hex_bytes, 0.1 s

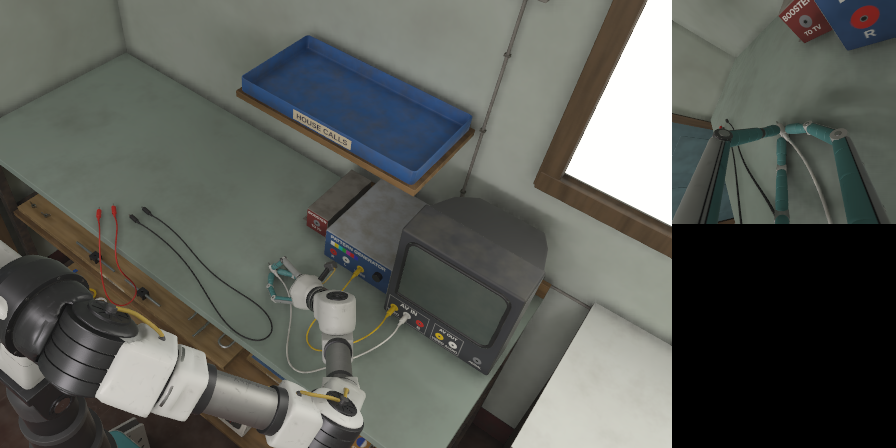R -48 1272 968, -49 51 71, 29 86 -42, 12, tips 0 -13 199, 11 2 199, -12 2 199. Base. Camera 1283, 6 74 67, 100 -8 0

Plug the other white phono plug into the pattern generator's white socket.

7FE7ED7F8800800800FF780081B7F87DF7EC7F88237EC7F8800800800
